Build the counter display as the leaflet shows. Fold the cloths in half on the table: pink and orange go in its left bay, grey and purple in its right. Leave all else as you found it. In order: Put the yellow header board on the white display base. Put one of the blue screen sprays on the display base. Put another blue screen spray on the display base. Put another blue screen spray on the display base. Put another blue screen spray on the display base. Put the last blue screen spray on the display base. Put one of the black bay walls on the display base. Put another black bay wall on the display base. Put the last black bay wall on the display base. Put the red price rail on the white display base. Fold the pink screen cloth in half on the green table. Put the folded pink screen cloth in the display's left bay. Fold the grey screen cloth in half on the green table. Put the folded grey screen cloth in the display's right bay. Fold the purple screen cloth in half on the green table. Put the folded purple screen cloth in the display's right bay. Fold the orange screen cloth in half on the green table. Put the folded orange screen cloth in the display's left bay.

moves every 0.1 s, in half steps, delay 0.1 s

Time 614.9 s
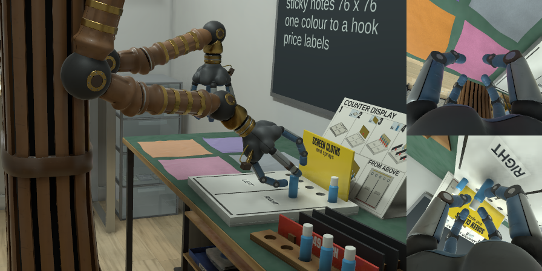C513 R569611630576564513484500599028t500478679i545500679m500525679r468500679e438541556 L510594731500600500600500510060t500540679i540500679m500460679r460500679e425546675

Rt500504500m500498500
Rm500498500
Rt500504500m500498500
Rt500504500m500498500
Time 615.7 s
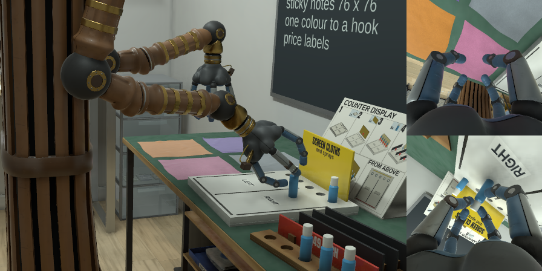C513 R569611630576564513484500599018t500485680i545500679m500523680r468500679e438541556 L510594731500600500600500510060t500540679i540500679m500460679r460500679e425546675

Rt500504499
R498496498t500504499
R498494498t500504499
R498490500
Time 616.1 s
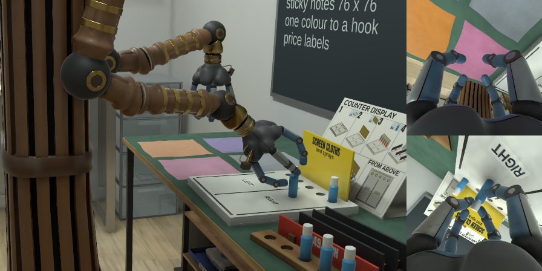C513 R569611630576564513484500599017t500488680i545500679m500525681r468500679e437541556 L510594731500600500600500510060t500540679i540500679m500460679r460500679e425546675

R498488500
R500486498
R500486498
hold
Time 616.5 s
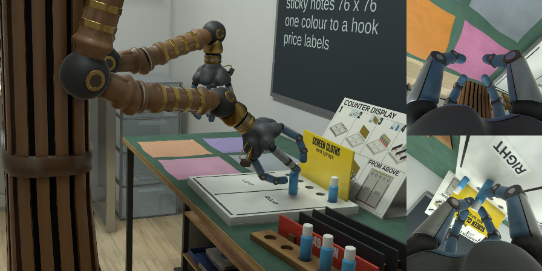C513 R569609630576564513484500599017t500488680i545500679m500525681r468500679e437541556 L510594731500600500600500510060t500540679i540500679m500460679r460500679e425546675

R498496500
hold
hold
R502498498
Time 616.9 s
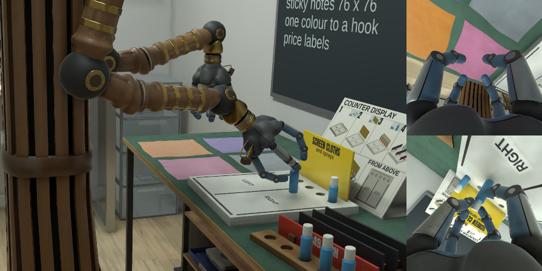C513 R569608630576564513484500599017t500488680i545500679m500525681r468500679e437541556 L510594731500600500600500510060t500540679i540500679m500460679r460500679e425546675

R506498500
R512500505
R516500507
R521498508
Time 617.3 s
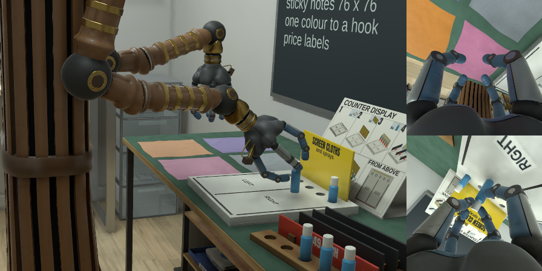C513 R570608631576564513484500599017t500488680i545500679m500525681r468500679e439541556 L510594731500600500600500510060t500540679i540500679m500460679r460500679e425546675

R525496510
R529498512
R531498512
R533498513
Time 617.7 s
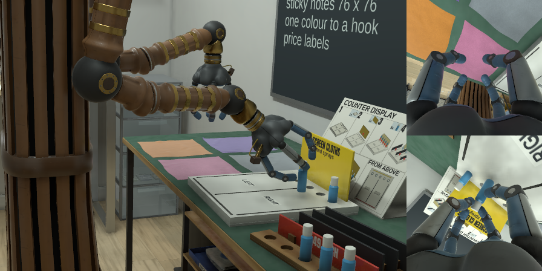C513 R576608633576564513484500599017t500488680i545500679m500525681r468500679e444543558 L510594731500600500600500510060t500540679i540500679m500460679r460500679e425546675

R533496515
R533498515
R533496513
R529496512
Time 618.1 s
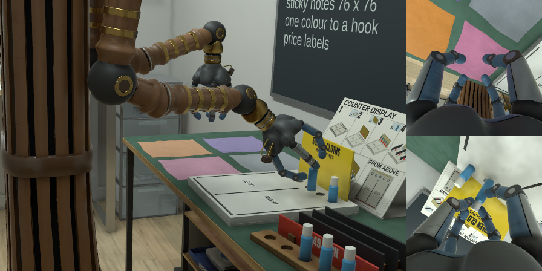C513 R584607636576564513484500599017t500488680i545500679m500525681r468500679e452544561 L510594731500600500600500510060t500540679i540500679m500460679r460500679e425546675

R525498510
R517500507
R510506503
R504506502
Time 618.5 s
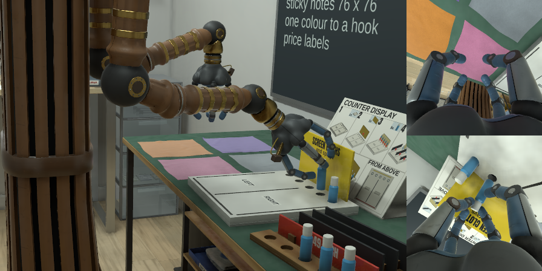C513 R590608639576564513484500599017t500488680i545500679m500525681r468500679e458545563 L510594731500600500600500510060t500540679i540500679m500460679r460500679e425546675

R500506500500500500500
hold
hold
hold
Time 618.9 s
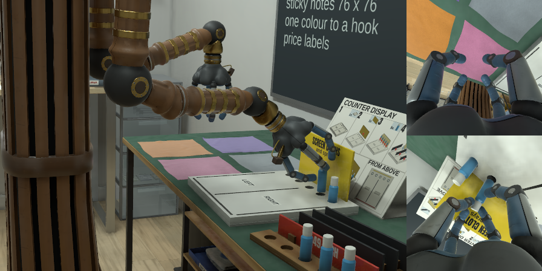C513 R591609639576564513484500599017t500488680i545500679m500525681r468500679e459545563 L510594731500600500600500510060t500540679i540500679m500460679r460500679e425546675

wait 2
R498500496
R498500496502500500500
R498502494504500500500
R499502492506500500500
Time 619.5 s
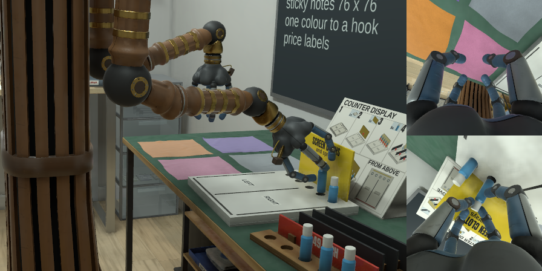C513 R591609639576564513484499599017t500488680i545500679m500525681r468500679e459545563 L510594731500600500600500510060t500540679i540500679m500460679r460500679e425546675

R497502492506500500500
R497502492506500500500
hold
R498500496502500498500
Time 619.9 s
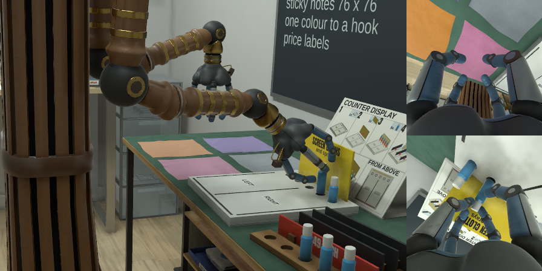C513 R590610638575564516484495599017t500488680i545500679m500525681r468500679e457545563 L510594731500600500600500510060t500540679i540500679m500460679r460500679e425546675

R498502496
R498504498
R498504498
R498504498
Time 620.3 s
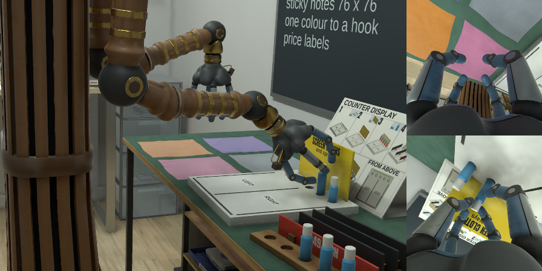C513 R590611637576563516484494598017t500488680i545500679m500525681r468500679e457545562 L510594731500600500600500510060t500540679i540500679m500460679r460500679e425546675

R498506498
R500506500
hold
R498500498
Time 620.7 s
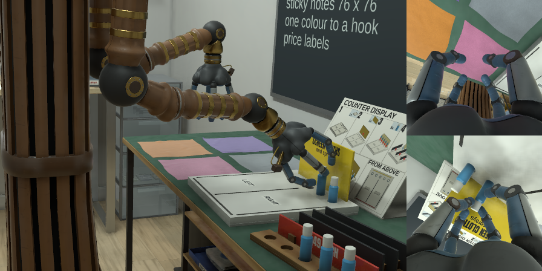C513 R590612637576563516484494599017t500488680i545500679m500525681r468500679e457545563 L510594731500600500600500510060t500540679i540500679m500460679r460500679e425546675

hold
hold
R498504498
R498510500
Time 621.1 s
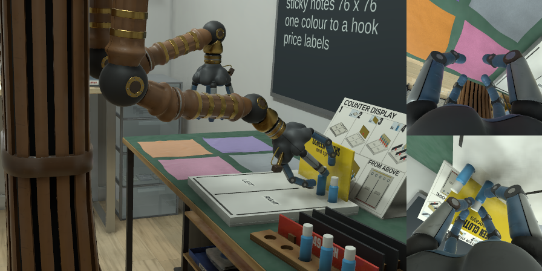C513 R590613637576563516484494598017t500488680i545500679m500525681r468500679e457545563 L510594731500600500600500510060t500540679i540500679m500460679r460500679e425546675

R498514500
R498512498
R500506498
hold
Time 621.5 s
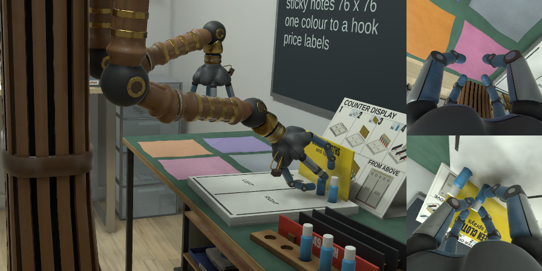C513 R590616637576563516484494599017t500488680i545500679m500525681r468500679e458545563 L510594731500600500600500510060t500540679i540500679m500460679r460500679e425546675

hold
Rt500497500m500502500
hold
Rt500497500m500502500
Rt500497500m500502500
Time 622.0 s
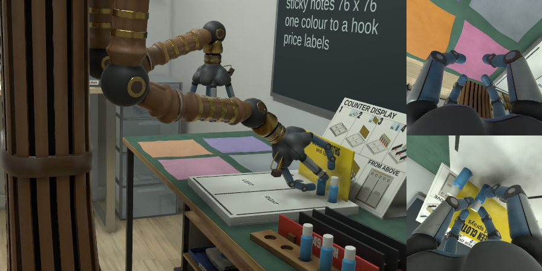C513 R590616637576563516484494599020t500486680i545500679m499526681r468500679e458545563 L510594731500600500600500510060t500540679i540500679m500460679r460500679e425546675

Rt500497500m500502500
Rt500497500m500502500
R498498498t500497500m500502500
Rt500497500m501502500
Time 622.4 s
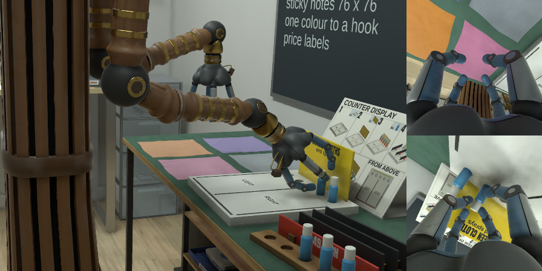C513 R591616637576563516484494598026t500483680i545500679m499528681r468500679e458545563 L510594731500600500600500510060t500540679i540500679m500460679r460500679e425546675

Rt500497500m501502500
Rt500497500m500502500
Rt500497499m500502499
Rt500497499m500502499
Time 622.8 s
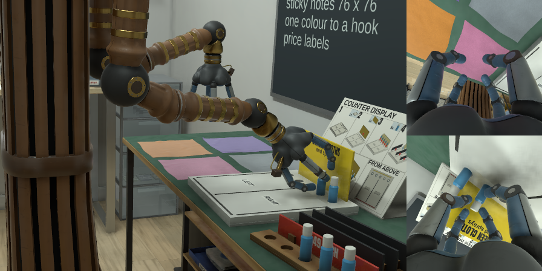C513 R590616637576563516484494598032t500479680i545500679m500530681r468500679e458545563 L510594731500600500600500510060t500540679i540500679m500460679r460500679e425546675

Rt500497499m500502499
R498488498t500497499
R496478498t500497500
R494468498m500500499
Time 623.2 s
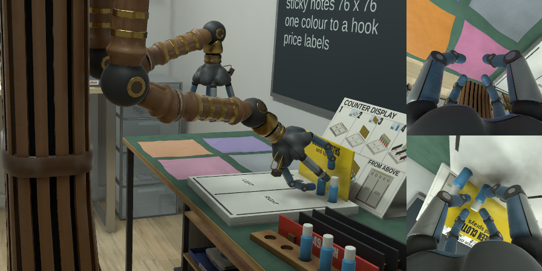C513 R590615637576563516484494598037t500475679i545500679m500532680r468500679e458545563 L510594731500600500600500510060t500540679i540500679m500460679r460500679e425546675

R490460495
R479454490
R467450485
R456446477e447490486
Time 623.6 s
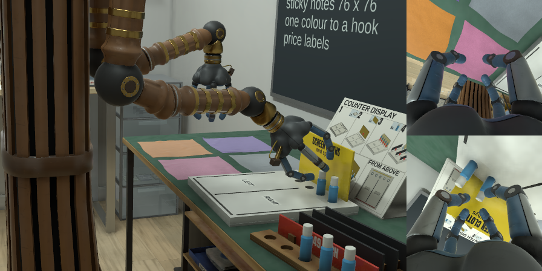C513 R588607636576563516484494598039t500473679i545500679m500532679r468500679e454545561 L510594731500600500600500510060t500540679i540500679m500460679r460500679e425546675

R452448466500500500500e439488483
R462464447
R475482428
R482494416
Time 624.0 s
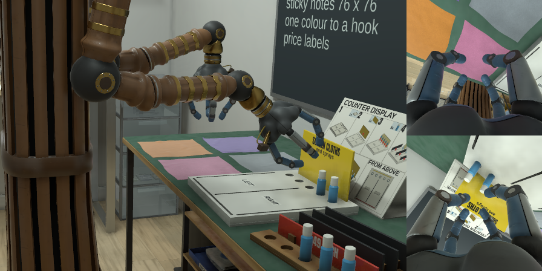C513 R578596629575564516483494598039t500473679i545500679m500532679r468500679e441542557 L510594731500600500600500510060t500540679i540500679m500460679r460500679e425546675

R485498413498500500500
R487498413
R485498411498502498500
R485498411498502498500
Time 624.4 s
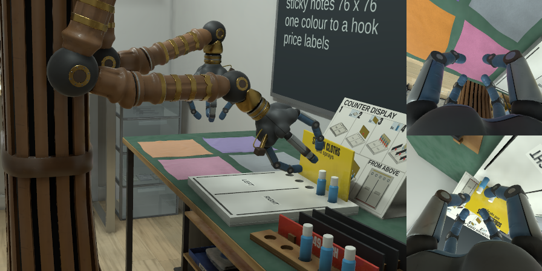C513 R575596610575564516483495598039t500473679i545500679m500532679r468500679e430538550 L510594731500600500600500510060t500540679i540500679m500460679r460500679e425546675

R485498411
R485498413498500500500
R485500413
R485500413
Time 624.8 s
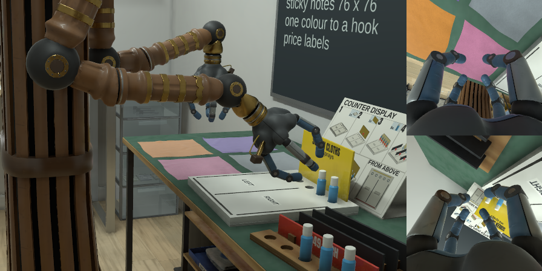C513 R571595591575564515483496599039t500473679i545500679m500532679r468500679e423533541 L510594731500600500600500510060t500540679i540500679m500460679r460500679e425546675

R485498411498500500500
R485498411
R485498413498502498500
R485498413496502498500e479470456
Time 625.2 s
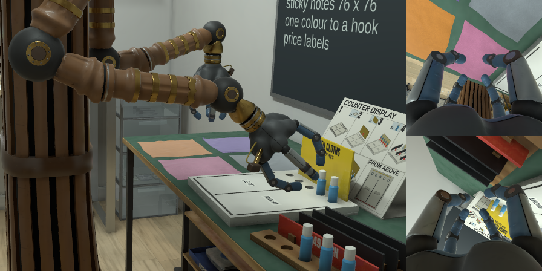C513 R568595571575564515483497599039t500473679i545500679m500532679r468500679e418528529 L510594731500600500600500510060t500540679i540500679m500460679r460500679e425546675

R485498413e484468451
R484498415e488466445
R485500413498500500500e490462441
R484502415e494462443
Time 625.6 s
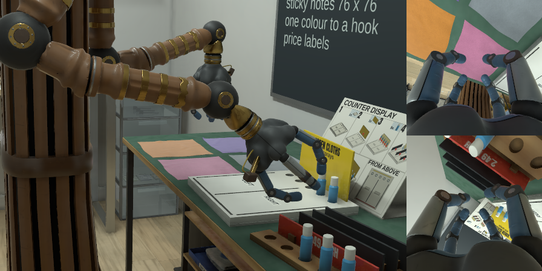C513 R564595552576564514484498599039t500473679i545500679m500532679r468500679e414520517 L510594731500600500600500510060t500540679i540500679m500460679r460500679e425546675

R486508425
R488524449
R492540473
R497544490
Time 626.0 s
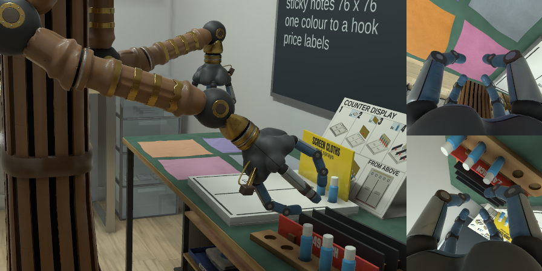C513 R561598536575564513483499599039t500473679i545500679m500532679r468500679e414513506 L510594730500600500600500510060t500540679i540500679m500460679r460500679e425546675

R498540500
R496532502
R496524500
R498512500
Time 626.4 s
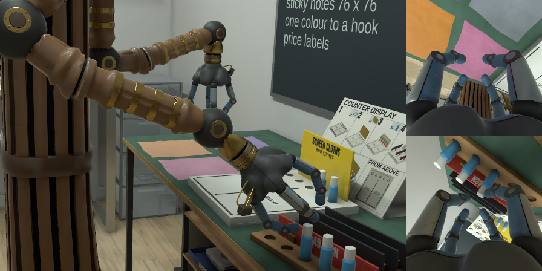C513 R561607534576564513483499599039t500473679i545500679m500532679r468500679e416515507 L510594731500600500600500510060t500540679i540500679m500460679r460500679e425546675

hold
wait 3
R498498502
hold
R498498502
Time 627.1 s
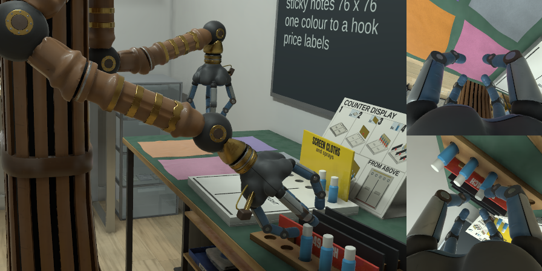C513 R561609534576564513484499599039t500473679i545500679m500532679r468500679e417516507 L510594731500600500600500510060t500540679i540500679m500460679r460500679e425546675

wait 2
R498504500
R498508500
R498514500
R496520500
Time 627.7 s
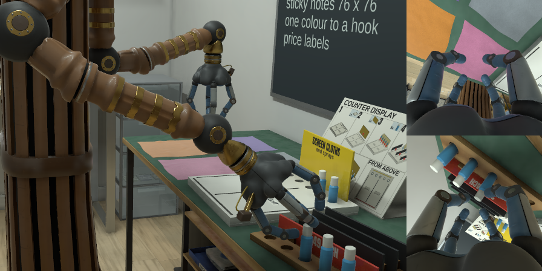C513 R561610534576564513484499599039t500473679i545500679m500532679r468500679e417516508 L510594731500600500600500510060t500540679i540500679m500460679r460500679e425546675

R496522500
R498520502
R498516500
R498510500
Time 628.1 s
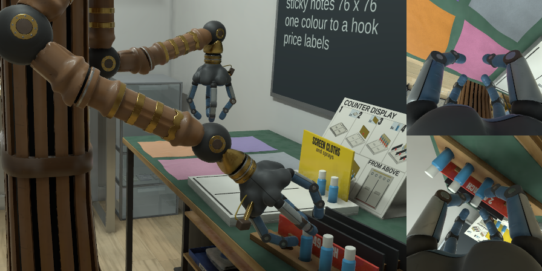C513 R561614534576564513484499599039t500473679i545500679m500532679r468500679e419518509 L510594731500600500600500510060t500540679i540500679m500460679r460500679e425546675

hold
hold
hold
Rt500503500m500498500
hold
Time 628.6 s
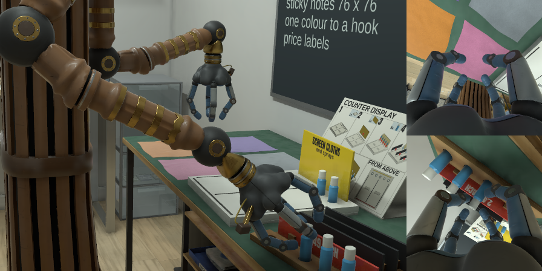C513 R561616534576564513484499599039t500473679i545500679m500532679r468500679e419518509 L510594731500600500600500510060t500540679i540500679m500460679r460500679e425546675

Rt500503500m500498500
Rt500503500m500498500
Rt500503500m500498500
Rt500503500m500498500
Rm500498500
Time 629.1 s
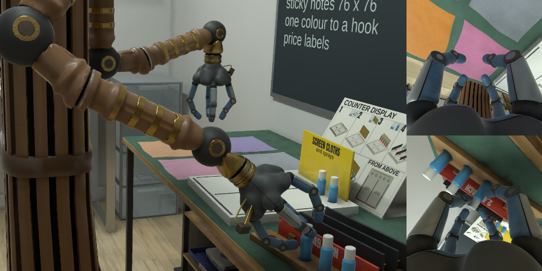C513 R561616534576564513484499599032t500478679i545500679m500530679r468500679e419518509 L510594731500600500600500510060t500540679i540500679m500460679r460500679e425546675

Rm500498500
Rm500498500
Rm500498500
Rm500498500
Rm500498500
Rm500498500
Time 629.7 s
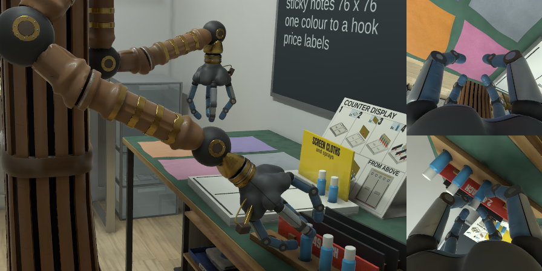C513 R561616534576564513484499599026t500480679i545500679m500526679r468500679e419518509 L510594731500600500600500510060t500540679i540500679m500460679r460500679e425546675

Rm500498500
Rm500498500
Rm500498500
Rm500498500
R498496500m500498500
R498490500m500498500
R498486502m500498500
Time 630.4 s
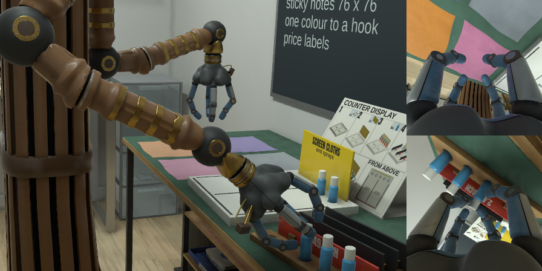C513 R561616534576564513484499599023t500480679i545500679m500522679r468500679e419518509 L510594731500600500600500510060t500540679i540500679m500460679r460500679e425546675

R498480502m500498500
R498470500m500498500
R498462500m500498500
R498454500m500498500
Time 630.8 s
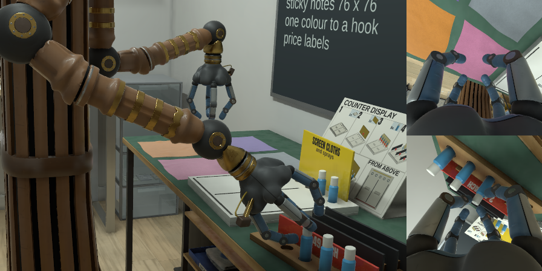C513 R561611534576564513484499599021t500480679i545500679m500520679r468500679e418517508 L510594731500600500600500510060t500540679i540500679m500460679r460500679e425546675

R498446502m500498500
R499444510m500498500e482490503
R500448520m500498500e483498513
R503462540m500498500e488510525
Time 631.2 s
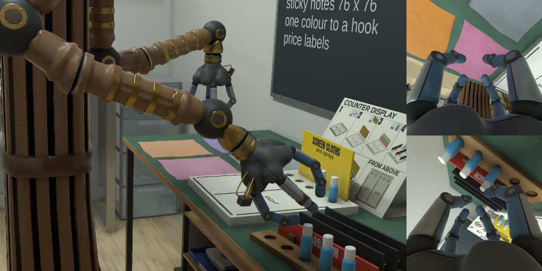C513 R561599536575564513484499599018t500480679i545500679m500518679r468500679e413514507 L510594730500600500600500510060t500540679i540500679m500460679r460500679e425546675

R504480558m500498500e495522540
R505494571m500498500
R506500575m500498500
R506502575m500498500
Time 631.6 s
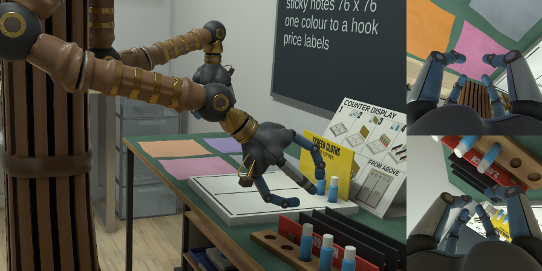C513 R562595547576564513484500599016t500480679i545500679m500516679r468500679e413518515 L510594731500600500600500510060t500540679i540500679m500460679r460500679e425546675

R504502575m500498500
R504502577m500498500
R506500577m500498499
R504502575m500498499
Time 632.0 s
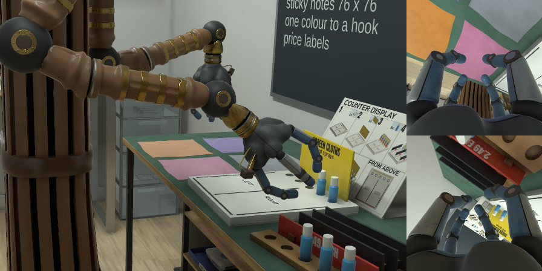C513 R564596564576564513484500599014t500480679i545500679m500514679r468500679e414525527 L510594731500600500600500510060t500540679i540500679m500460679r460500679e425546675

R504502575m500498499
R506502575500500500500m500498499
R504502575m500498499
R504502575m500498499e514518549
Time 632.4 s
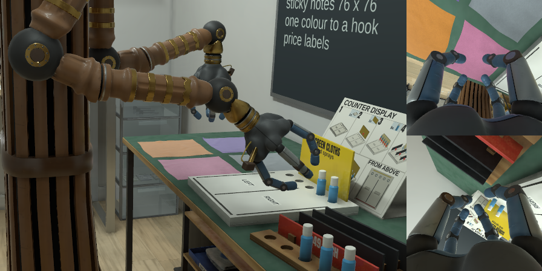C513 R566597580576564512484500599012t500480679i545500679m500512678r468500679e417530538 L510594731500600500600500510060t500540679i540500679m500460679r460500679e425546675

R504502575m500498499
R504500575m500498499
R504502577m500498499
R504502575m500498500
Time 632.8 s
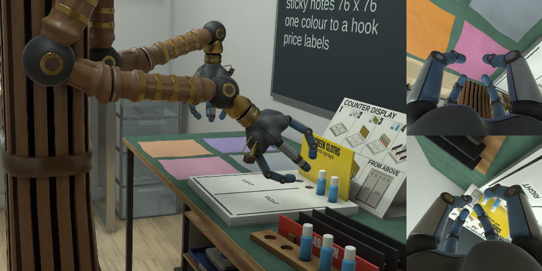C513 R568597597576564512484500599010t500480679i545500679m500510677r468500679e420533549 L510594731500600500600500510060t500540679i540500679m500460679r460500679e425546675

R506500575
R505502573
R507502573m500501501e543520509
R504502575e550520506
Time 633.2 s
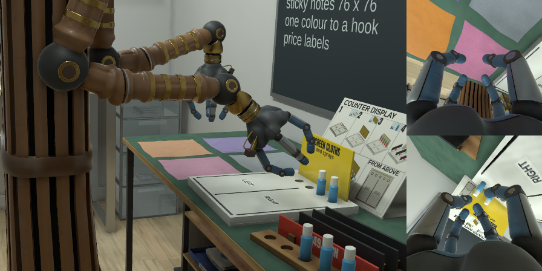C513 R570598614576564512484500599008t500480679i545500679m500508677r468500679e426537556 L510594731500600500600500510060t500540679i540500679m500460679r460500679e425546675

R504502575
R505502573m500501501
R507502573
R511502571
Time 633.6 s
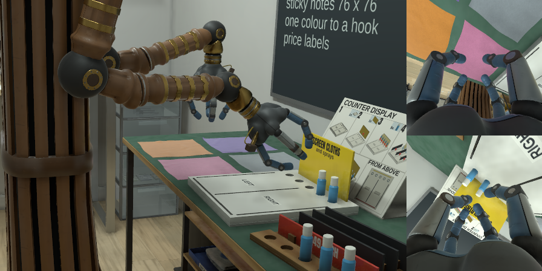C513 R572599631576564512484500599009t500480679i545500679m500509678r468500679e437541559 L510594731500600500600500510060t500540679i540500679m500460679r460500679e425546675

R517506567
R530512560
R540516551
R541516543
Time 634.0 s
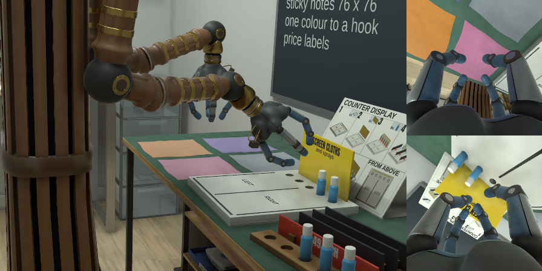C513 R576600646576564512484500599010t500480679i545500679m500510679r468500679e451544564 L510594731500600500600500510060t500540679i540500679m500460679r460500679e425546675

R536516533
R525520520
R513524511
R502522504
